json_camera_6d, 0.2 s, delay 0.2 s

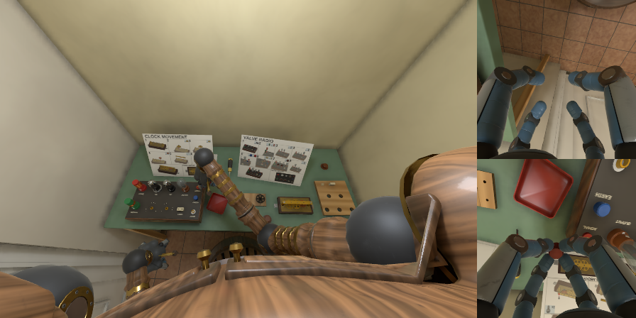R -165 130 907, -8 48 87, -82 -53 22, 19, tips 0 -20 179, 19 0 178, 0 18 178, -19 0 179. L -418 489 822, -18 43 88, 78 61 -14, 59, tips 0 40 179, 39 0 179, 0 -39 179, -39 0 179. Base. Camera 991, 0 -54 -84
{"right": {"position": [-0.165, 0.130, 0.907], "rotation": [-0.569, 0.697, -0.437, -0.819, -0.532, 0.217], "gripper": 0.019, "thumb": [0.000, -0.020, 0.179], "index": [0.019, 0.000, 0.178], "middle": [0.000, 0.018, 0.178], "ring": [-0.019, 0.000, 0.179]}, "left": {"position": [-0.418, 0.489, 0.822], "rotation": [0.597, -0.664, 0.450, 0.780, 0.610, -0.136], "gripper": 0.059, "thumb": [0.000, 0.040, 0.179], "index": [0.039, 0.000, 0.179], "middle": [0.000, -0.039, 0.179], "ring": [-0.039, 0.000, 0.179]}, "base": [0.000, 0.000, 0.000]}

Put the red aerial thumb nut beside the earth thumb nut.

{"right": {"position": [-0.243, 0.134, 0.909], "rotation": [-0.566, 0.691, -0.450, -0.824, -0.477, 0.304], "gripper": 0.004, "thumb": [0.000, -0.005, 0.170], "index": [0.003, -0.001, 0.169], "middle": [0.000, -0.002, 0.166], "ring": [0.000, 0.000, 0.167]}, "left": {"position": [-0.418, 0.489, 0.822], "rotation": [0.598, -0.664, 0.449, 0.781, 0.610, -0.136], "gripper": 0.060, "thumb": [0.000, 0.040, 0.179], "index": [0.040, 0.000, 0.179], "middle": [0.000, -0.040, 0.179], "ring": [-0.040, 0.000, 0.179]}, "base": [0.000, 0.000, 0.000]}
